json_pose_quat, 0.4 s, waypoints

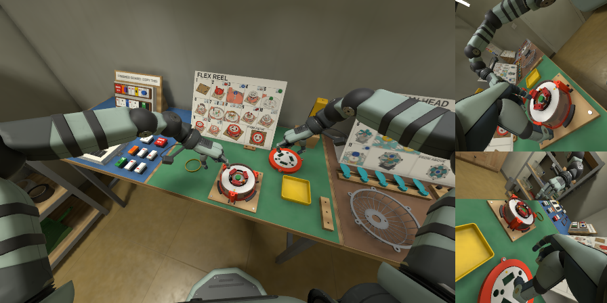R 511 -257 104, -3 -1 -100, 15 99 -1, 38, tips 12 4 96, 12 74 96, 5 36 62, -9 33 55. L 454 14 114, 0 -17 -99, 17 97 -16, 45, tips 13 0 105, 13 -79 105, 5 -37 62, -9 -34 55. Base. Camera 136 -4 521, 69 -4 -72, -6 -100 0
{"right": {"position": [0.511, -0.257, 0.104], "rotation": [0.014, -0.077, -0.997, 0.006], "gripper": 0.038, "thumb": [0.012, 0.004, 0.096], "index": [0.012, 0.074, 0.096], "middle": [0.005, 0.036, 0.062], "ring": [-0.009, 0.033, 0.055]}, "left": {"position": [0.454, 0.014, 0.114], "rotation": [0.007, 0.086, 0.993, -0.083], "gripper": 0.045, "thumb": [0.013, 0.000, 0.105], "index": [0.013, -0.079, 0.105], "middle": [0.005, -0.037, 0.062], "ring": [-0.009, -0.034, 0.055]}, "base": [0.000, 0.000, 0.000]}

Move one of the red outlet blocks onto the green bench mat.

{"right": {"position": [0.423, -0.224, 0.118], "rotation": [-0.004, -0.215, -0.977, -0.001], "thumb": [0.012, 0.004, 0.097], "index": [0.013, 0.074, 0.096]}, "left": {"position": [0.420, -0.048, 0.097], "rotation": [-0.002, 0.176, 0.984, -0.008], "gripper": 0.033, "thumb": [0.013, -0.008, 0.105], "index": [0.013, -0.067, 0.105], "middle": [0.005, -0.036, 0.063]}}
